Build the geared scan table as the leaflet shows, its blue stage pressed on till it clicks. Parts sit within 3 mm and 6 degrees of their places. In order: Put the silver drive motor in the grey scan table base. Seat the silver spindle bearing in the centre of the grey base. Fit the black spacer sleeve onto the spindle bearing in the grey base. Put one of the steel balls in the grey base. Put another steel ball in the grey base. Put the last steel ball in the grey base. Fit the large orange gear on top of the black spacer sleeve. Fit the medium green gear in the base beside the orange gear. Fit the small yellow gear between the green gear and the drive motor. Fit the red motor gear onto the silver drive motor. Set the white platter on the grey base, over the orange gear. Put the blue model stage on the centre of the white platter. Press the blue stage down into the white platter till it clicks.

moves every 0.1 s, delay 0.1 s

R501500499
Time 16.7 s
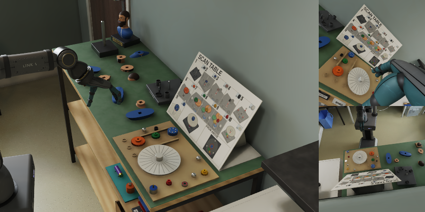C535 R449696543500600500597500523080t513490603i518589604m503590605e357649494

B502502501
B507509505
B515519510
B523529515
B530537519
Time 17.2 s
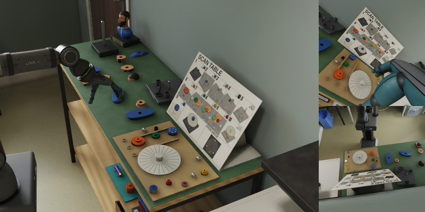C535 R451695553500600500597500525080t513490603i518589604m503590605e360649502

B535544523
B539550526
B542554528
B544556529
B544557529
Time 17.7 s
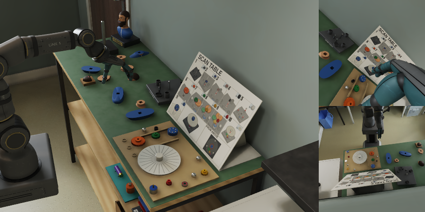C535 R457696587500600500595500533080t513490603i518589604m503590605e369649525

B543555528
B540552526
B536547524
B531540521
B526532517
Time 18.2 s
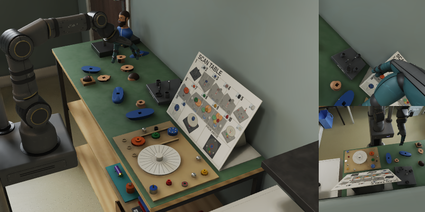C535 R461696630500600500591500542080t513490603i518589604m503590605e381649563

R500499498 B519523512
B511513507
hold
hold
hold
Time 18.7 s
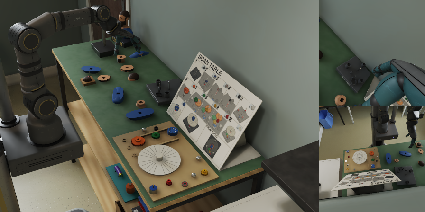C535 R461695640500600500590500544080t513490603i518589604m503590605e383649571

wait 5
Ri501500500m501500500
Ri502500500
Rm502500500
hold
hold
hold
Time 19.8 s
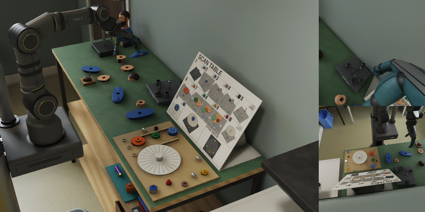C535 R461696640500600500590500544080t513490603i520589604m506590605e383649571

hold
R503501494t500502501i500495501m500498500
R507503487t500507501i500490501m500492500
R512506475t500512501i500486501m500488500
R517509464t500511501i500488500m500488500
R521511452t500509500i500489500m500488500
R525513443t500505499i500490500m500488500
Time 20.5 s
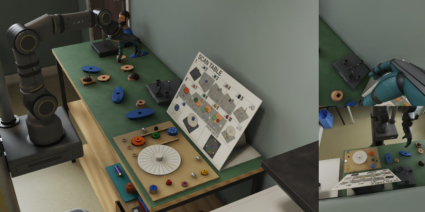C535 R465697633500600500590500544060t513502606i520573606m505577605e382649570

R527515436t500504498i500496500m500490500
R528517432t500508500i500496500m500495500
R528518430t500504500i500496499m500498499
R527519430t501518498i499489498m500490498
R526519429t500502500i501500500m500499500
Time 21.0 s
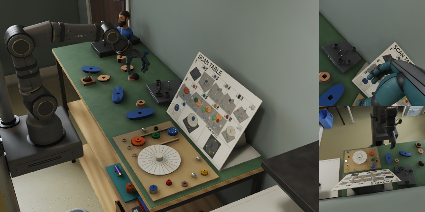C535 R476704606500600500590500544037t513513605i519561605m505563604e380649566

R524520429t500505499i501500500m500498500
R522520428t499496500i501505501m500504501
R520520428
R518521428
R516521428
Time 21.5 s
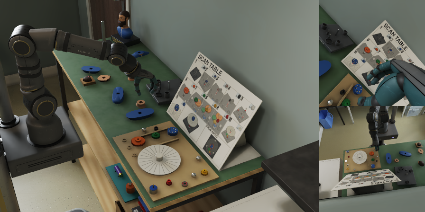C535 R484712579500600501590500544037t512514604i520564605m505564605e386649566

R514522428
R512522427
R510523427
R508523427
R506524428
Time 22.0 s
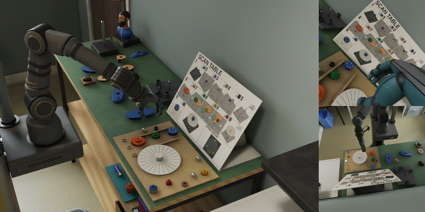C535 R489720551500600500590500544038t512514604i520564605m505564605e401651572

R505525428
R504527428
R502528428
R501530429
R500532432
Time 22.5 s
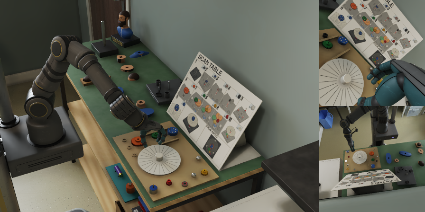C535 R490729526500600500590500544038t512514604i520564605m505564605e417658569

R500532439
R499532448e527533467
R499528461
R499524474
R500516486
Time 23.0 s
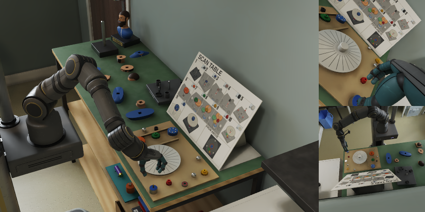C535 R490742504500600501590500544038t512514604i520564605m505564605e431672555

hold
hold
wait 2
R501507499
R502514498
R503523498
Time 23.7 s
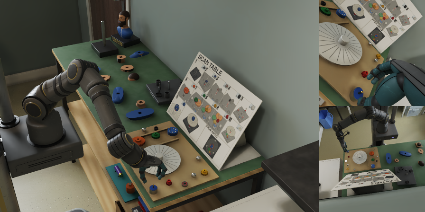C535 R490745503500600500590500544038t512514604i520564605m505564605e432674553

R503528498
R503526499
R501521499
R500513500
hold
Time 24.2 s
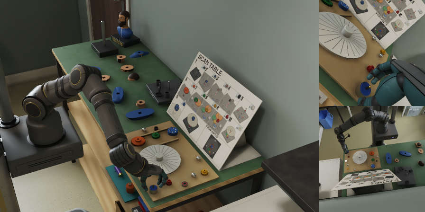C535 R491753502500600500590500544038t512514604i520564605m505564605e434677551

hold
hold
R501500500
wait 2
Rt500503500i500497500m500497500
Rt500505500i500494500m500495500
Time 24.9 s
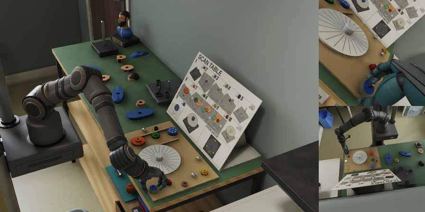C535 R491755502500600500590500544038t512514604i520564605m505564605e435678551

Rt500505500m500495500
Rt500504500i500494500m500495500
Rt500504500i500494500m500495500
Ri500494500m500495500
Rt500499500i500499500m500495500
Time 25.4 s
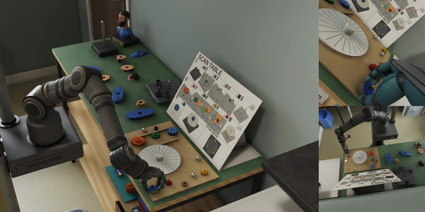C535 R491755502500600500590500544024t512519604i521556606m505556605e435678551

Rt501504499i499497499m500499499
Rt501512497i499494498m500496498
Rt501516496i499492497m500495497
Ri499493498
Ri498492498m499494498
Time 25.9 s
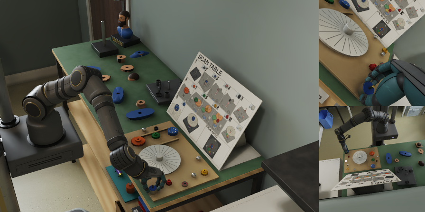C535 R491755502500600500590500544021t512520604i521554605m506555605e435678551

Rt502515496
hold
hold
R500493501t502516496i499491497m500493497
R500485503
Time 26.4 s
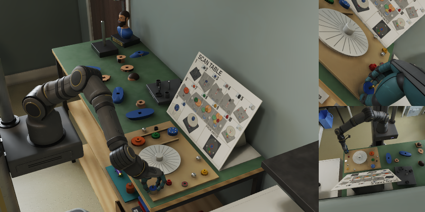C535 R491755502500600500590500544021t512521604i520555605m505555605e435678551

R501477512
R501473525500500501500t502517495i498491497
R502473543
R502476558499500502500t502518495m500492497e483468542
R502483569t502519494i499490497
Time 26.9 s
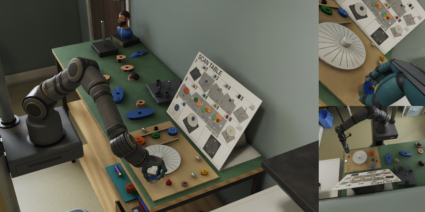C535 R491746512499600500590501544021t512521604i520554605m505555605e431670559

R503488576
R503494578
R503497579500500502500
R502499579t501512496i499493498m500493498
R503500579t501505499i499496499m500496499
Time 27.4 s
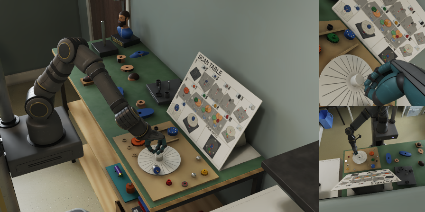C535 R492743541498600499590503544000t514538599i519545603m505547602e420659574

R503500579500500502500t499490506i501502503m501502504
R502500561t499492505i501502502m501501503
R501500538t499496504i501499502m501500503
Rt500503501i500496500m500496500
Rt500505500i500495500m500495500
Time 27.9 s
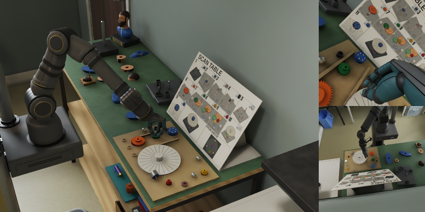C535 R493743562496600498590504543001t513532605i520545606m506546605e412655579

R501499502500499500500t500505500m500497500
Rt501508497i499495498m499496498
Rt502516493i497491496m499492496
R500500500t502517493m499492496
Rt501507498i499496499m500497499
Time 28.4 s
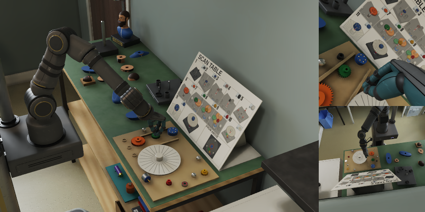C535 R493743563496600498590504544000t513538603i520541605m505541604e412655579

Rt500502500i500498500m500499500
Rt500501499i500498499m500499500
Rm499499500
Rt500502499
Rt500504499i500501501
Rt500502499i501505501m500498499
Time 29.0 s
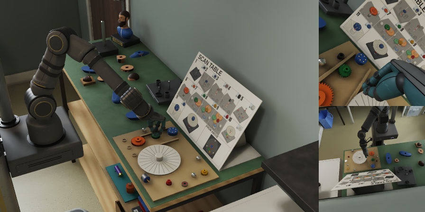C535 R493743562496600498590504544000t512535604i520540605m505542605e412655579

Rt500491502i502514503m500494492
Rt499474503i500529503m499490477
Rt498463501i495539499m499493466
Rt501469498i494531497m500501468
Rt501476496i495520496m501504483
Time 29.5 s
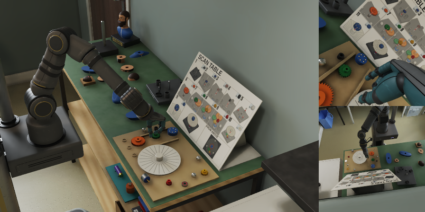C535 R493743562496600498590504544034t511507607i519576608m503532575e412655579

Ri495509497
Rm501502497
hold
Rt500502501i499499500
R500498497501500500500t501508500i500494501
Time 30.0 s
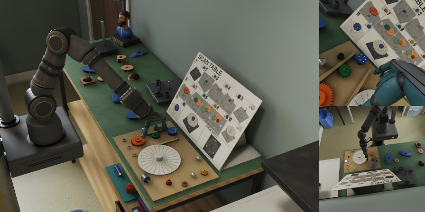C535 R493743562496600498590504544060t512490603i513589604m505537562e412655579

R500495491503500501500t500512496i500489497
R499493479506499502500t500511494i500486490
R499493466509499504500i500488487
R498494452512498506500t501502493i500490490
R497497439515498507500i501492496
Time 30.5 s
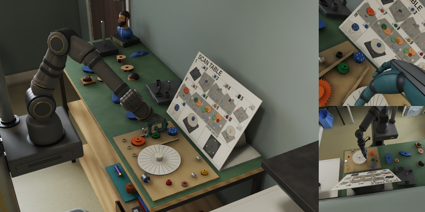C535 R492741556494600504589504545031t516510604i513570594m505537562e417657576

R496499430518497508500i500497499
R495501424520497508500t499499489i501497500
R495503422520497509500t500507493i500498500
R494507422520497509500t500501499i500498499
R494511428519497509500t500504500i501494498m500500498
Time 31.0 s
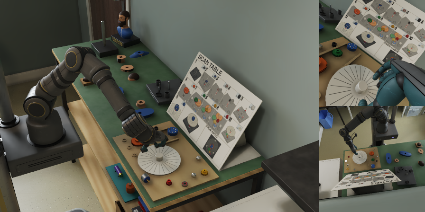C535 R491741530482595527587502549027t513511593i514563592m505537562e433673557

R494516435517497508500t500502498i500499500m500499500
R494519450515498506500i500501501m500500501
R496520465511499505500m500500501
R497517479507499503500t500502499i500501500
Rt500505499i500496499m500500499
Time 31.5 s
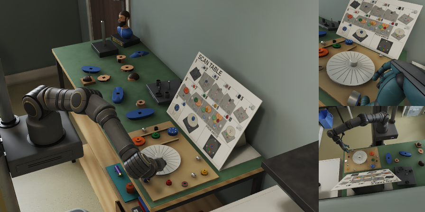C535 R489746510473586544585501552024t513513591i514562592m505537562e435693536

Rt501502500i500501500m501500500
R500501500501500500500m500500501
Rm500500501
R501499501i500501500
hold
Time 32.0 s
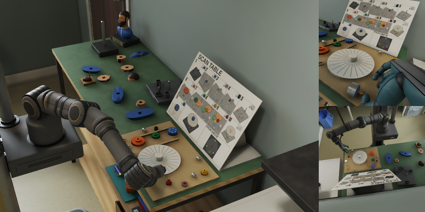C535 R488749508471584547585500552022t514515591i514563591m505537563e434700532

hold
R500500501
R498503504
R495507509500499500500
R491510516499498500500
R488512521499497500500e510479523
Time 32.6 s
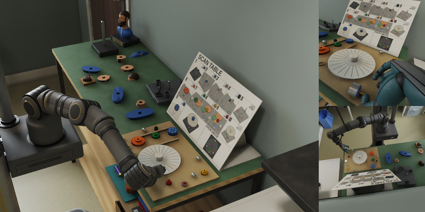C535 R487750510471584547585500553022t514515591i514563591m505537563e435697534

R488516521499497500500
R490519516500497500500
R494519510
R497516505
hold
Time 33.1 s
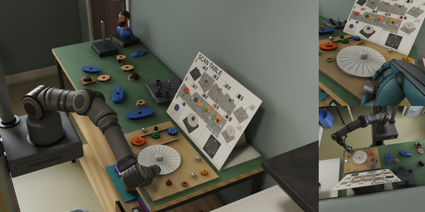C535 R484756515470584545583500556022t514515591i514563591m505537563e437693539

R500505501
hold
hold
Rt500503500i500497500
Rt500505500i500495500
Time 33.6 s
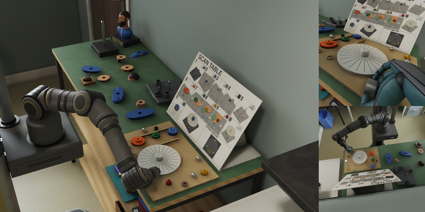C535 R484758515470584545583500556022t514515591i514563591m505537562e438694539

Rt500505500
Ri501495500
Rt499498500i500495500
Ri500497500
Rt500502499i500498499m500500499
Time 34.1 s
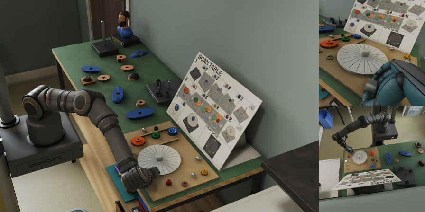C535 R484758515470584545583500556015t514518591i514556592m505537562e438694539

Rt501506498i501497498m500500497
Ri501496498
Rt500505499i501494498m500500497
Rm500500497
Rt500505499
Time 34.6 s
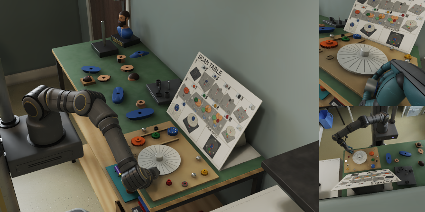C535 R484758515470584545583500556013t514520591i515556591m505537558e438694539

Rt500505498i501494498m500500497
Ri501493498
Rm500500498
R500498500t500505498m500500498
R500491500i501492497m500500498
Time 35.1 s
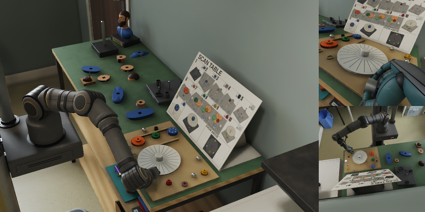C535 R484758515470584545583500556013t514521591i514556592m505537555e438694539

R500482500m500501498
R501470500499500500500
R501461500497500498500t500506498
R502462500492500495500
R503467499487500491500
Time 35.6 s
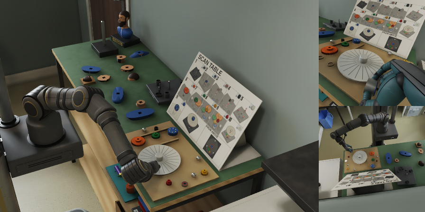C535 R484748515471585543583500556013t514521591i514556592m505538553e436688541

R504476498482500488500t500507497i502491496
R505481497480500486500e493466529
R504485497478500486500
R504489497478500486500
R505492497478500486500
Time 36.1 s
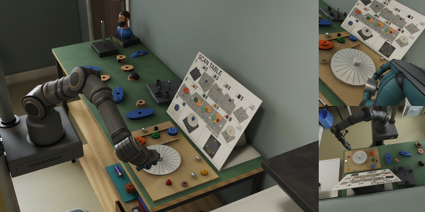C535 R486741513485596523583500555013t514521591i515556592m505538553e434678549

R505495497478500486500
R505497497478500486500
R505500498478500486500
R505502498478500485500
R505505498478500485500
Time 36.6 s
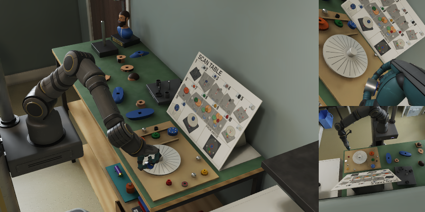C535 R489740511506599491583500555013t514521591i515556592m505538553e427666560

R505509497478500486500i501492497
R504512497478500486500
R504515497478500486500
R504519497479500487500
R503528498484500490500
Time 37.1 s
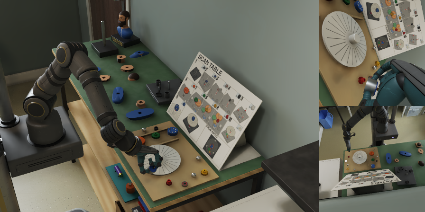C535 R491744509525590464583499556013t514521591i515556592m505538553e422661564

R501536498e513510498
R500538499495500498500
R500534500
R500523501
hold
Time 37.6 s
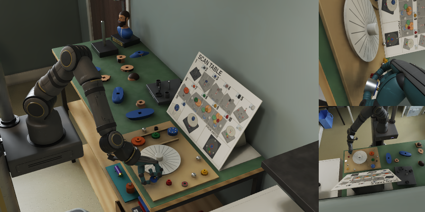C535 R492757508529585456583500556013t514521591i515556592m505538553e427665563

hold
R500502500
hold
hold
Rt500505498i500494498
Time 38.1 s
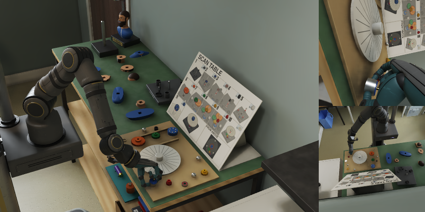C535 R491758508529585456583500556013t514521591i515556592m505538553e427665563

Rt500502499i500498499
Rt500499500i501500500
Rt500498500i501501500
Rt500497500i500501500
R501500500t499497500i499502500
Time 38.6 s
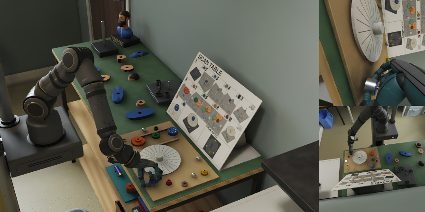C535 R491758508529585456583500556016t514519591i515558592m505538553e427665563

Rt499494500i499506500m500500501
Ri499507500m500499505
Rt500497500m500498506
Ri499502500m500499506
R500499500m500500505
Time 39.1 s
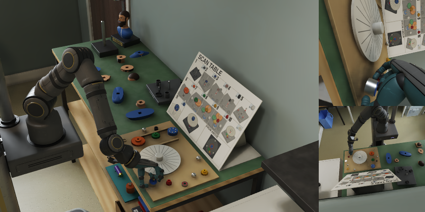C535 R492758508529585456583500556024t513514591i514565592m505536559e427665563

R500494500m500501503
R500488501m500500503
R498478504m500501503
R496470508m500500501
R493469512
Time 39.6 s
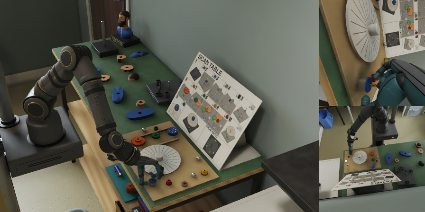C535 R491753509529585456583500556025t513514591i513565592m505537563e424662564

R491473514
R492483512
hold
hold
R500499501500500500500
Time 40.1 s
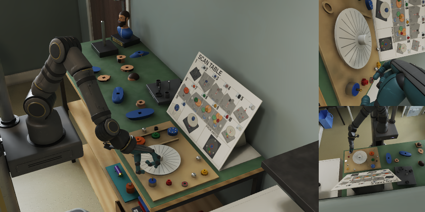C535 R488746513529585456583500556024t513514591i513565592m505536563e417657566

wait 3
Rt500499503i500503504m500500503
Rt501493510i501510511m499504519
Rt501484513i503518512m499520535
Rt500480509i505518507m499546536
Rt500484502i505510502m501547522
